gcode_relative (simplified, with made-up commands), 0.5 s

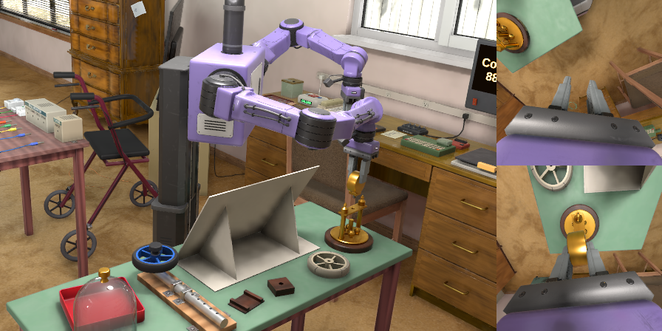R 471 -37 227, -1 0 -100, -86 51 1, 29. L 422 280 320, 1 1 -100, -23 97 1, 32. Base. Camera 408 -1773 884, -15 92 -35, 98 18 6

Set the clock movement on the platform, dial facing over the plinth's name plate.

T1 G91 G1 X0.1 Y1.8 Z-13.7 A-0.2 B-0.1 C-1.4 S0.0
